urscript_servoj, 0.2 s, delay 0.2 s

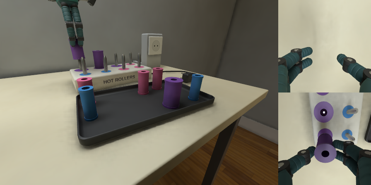R joints 118 40 -70 57 93 -99 -137, 637 -106 939, -1 0 -100, -100 0 1, 30, tips 0 -24 145, 12 23 146, -12 23 146. L joints 91 81 -43 115 -79 103 57, 454 269 950, 0 -2 -100, 100 0 0, 46, tips 0 32 146, 12 -31 147, -12 -31 147. Torso joints 385. Base. Head -33 24. Camera 173 -50 944, 77 -50 -41, -55 -84 0
servoj([2.0587, 0.7046, -1.2277, 0.9988, 1.6162, -1.7237, -2.3874]) # right
rq_move(195) # right
set_thumb([0.000, -0.024, 0.145]) # right
set_index([0.012, 0.023, 0.146]) # right
set_middle([-0.012, 0.023, 0.146]) # right
servoj([1.5915, 1.4212, -0.7513, 1.9985, -1.3823, 1.8015, 0.9937]) # left
rq_move(162) # left
set_thumb([0.000, 0.032, 0.146]) # left
set_index([0.012, -0.031, 0.147]) # left
set_middle([-0.012, -0.031, 0.147]) # left
set_torso([0.385])
set_base([0.000, 0.000, 0.0000])
set_head([-0.5767, 0.4179])

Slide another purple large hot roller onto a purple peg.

servoj([2.0404, 0.7054, -1.2279, 1.0113, 1.6073, -1.7081, -2.3820]) # right
rq_move(224) # right
set_thumb([0.000, -0.016, 0.143]) # right
set_index([0.012, 0.018, 0.145]) # right
set_middle([-0.012, 0.017, 0.145]) # right
set_base([0.000, 0.000, -0.0001])
